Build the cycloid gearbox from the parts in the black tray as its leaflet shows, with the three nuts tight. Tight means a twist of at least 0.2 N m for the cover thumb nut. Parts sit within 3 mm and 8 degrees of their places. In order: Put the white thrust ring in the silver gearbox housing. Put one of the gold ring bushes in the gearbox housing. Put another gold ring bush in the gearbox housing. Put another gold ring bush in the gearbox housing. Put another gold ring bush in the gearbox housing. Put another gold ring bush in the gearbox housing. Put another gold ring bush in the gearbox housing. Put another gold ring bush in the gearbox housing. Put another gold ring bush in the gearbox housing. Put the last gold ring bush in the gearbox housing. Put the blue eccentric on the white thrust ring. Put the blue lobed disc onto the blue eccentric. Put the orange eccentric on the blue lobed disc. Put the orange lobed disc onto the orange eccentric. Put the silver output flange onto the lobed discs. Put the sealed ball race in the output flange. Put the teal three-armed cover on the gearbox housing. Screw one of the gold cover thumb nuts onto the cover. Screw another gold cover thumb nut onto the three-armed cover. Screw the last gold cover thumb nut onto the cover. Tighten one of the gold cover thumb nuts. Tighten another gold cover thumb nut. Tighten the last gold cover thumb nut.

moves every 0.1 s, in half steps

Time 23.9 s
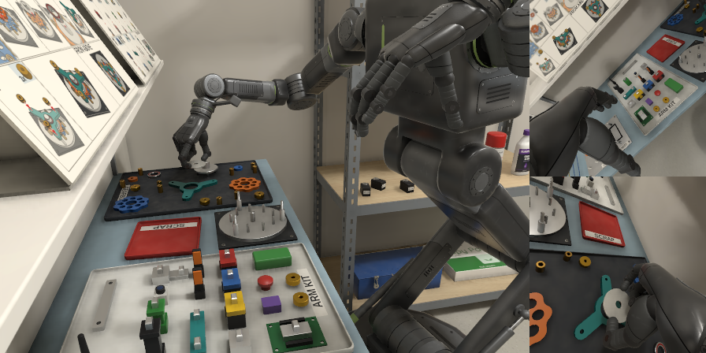C522 R451593505500600501450500414030t516516608i516578609m506545564r490542557l478542551e526557565 L542531369501600500600499496096t515512623i521394624m504394625r487393622l472396602e628508326

R568490407499476499500
R566490406499476499500
R566490406499476499500
R565490407500476500500
R565492407500476500500
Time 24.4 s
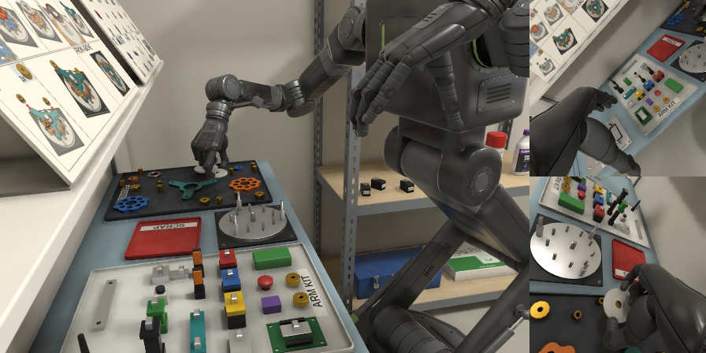C522 R468591481500600501469501405030t516516608i516578609m506545564r490542557l478542551e524561560 L542531369501600500600499496096t515512623i521394624m504394625r487393622l472396602e628508326

R566494406500476500500
R566496406499474499500e481536445
R566498406499474499500
R568500407499476499500
R558512420500480500500
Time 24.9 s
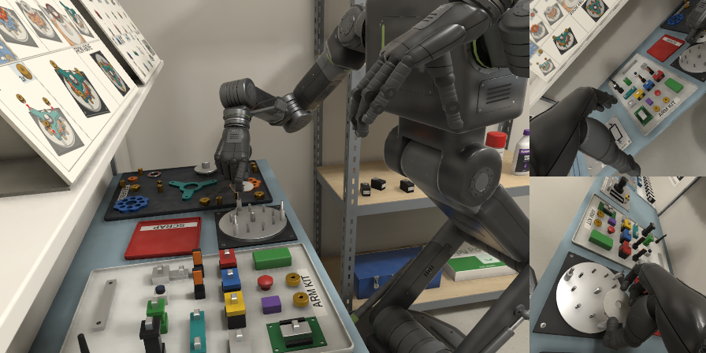C522 R485591457500600501490501401030t516516608i516578609m506545564r490542557l478542551e519569547 L542531369501600500600499496096t515512623i521394624m504394625r487393622l472396602e628508326

R543534441500484500500
R524552467
R510556487499496499500
R501542499
R499520501
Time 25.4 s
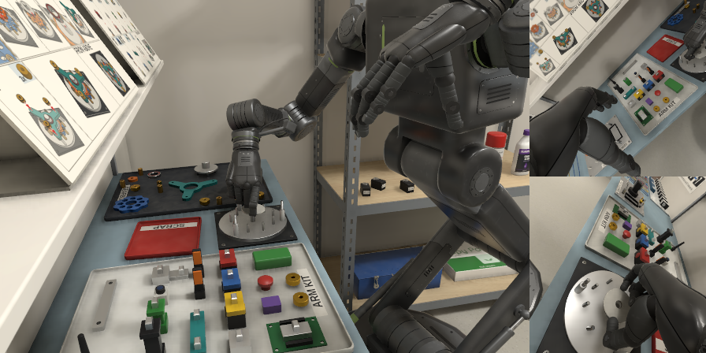C522 R489602451501600501496501400030t516516608i516578609m506545564r490542557l478542551e521574541 L542531369501600500600499496096t515512623i521394624m504394625r487393622l472396602e628508326

R499506501
hold
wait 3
Rt499504499m500500499r499501499
R500498503
hold
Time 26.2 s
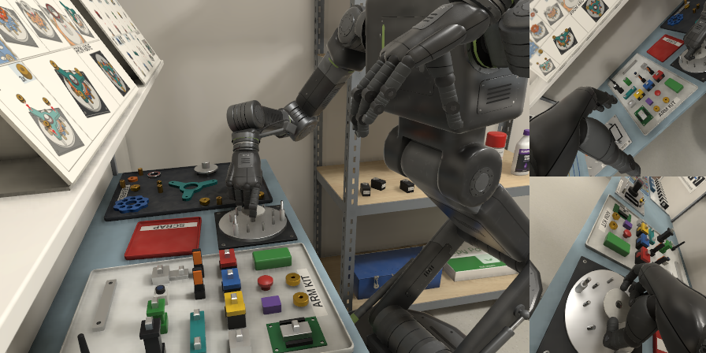C522 R489602451501600501496501400030t516516608i516578609m506545563r490543556l478542551e521574541 L542531369501600500600499496096t515512623i521394624m504394625r487393622l472396602e628508326

hold
hold
R497500500
R493500499
R493502499
R496506499
